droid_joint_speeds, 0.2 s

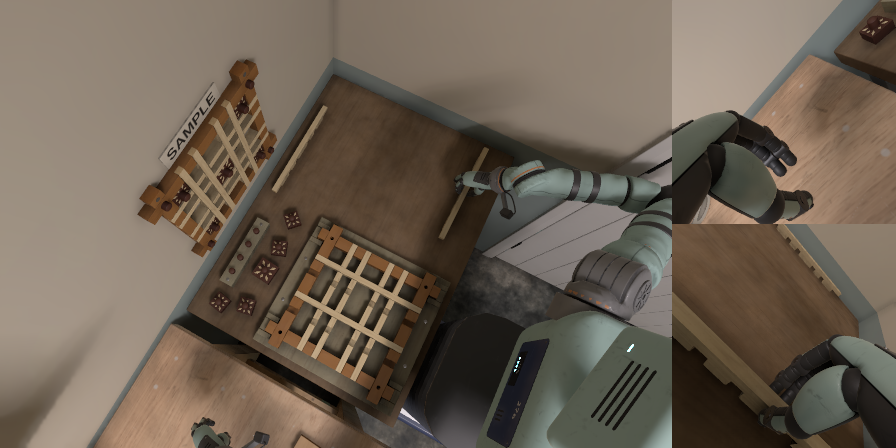R joints -37 62 19 131 63 -57 40, 292 -432 35, 0 0 -100, 100 -2 0, 11, tips 13 27 105, 18 50 106, 3 51 106. L joints 36 65 -25 100 75 -80 55, 546 358 110, 0 0 -100, -100 0 0, 25, tips 12 -20 104, 18 -58 105, 4 -58 105. Torso joints 269. Base. Camera 410 89 1091, 13 -25 -96, -88 -48 0

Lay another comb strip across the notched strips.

[0.04, 0.31, 0.17, 0.19, 0.30, -0.15, 0.12, 1.00, 0.000, 0.000, 0.000, 0.000, 0.000, 0.000, 0.000, 0.000, 0.000, 0.00, 0.00, 0.00, 0.00, 0.00, 0.00, 0.00, 0.69, 0.000, 0.000, 0.000, 0.000, 0.000, 0.000, 0.000, 0.000, 0.000, 0.000, 0.000, 0.000, 0.00]
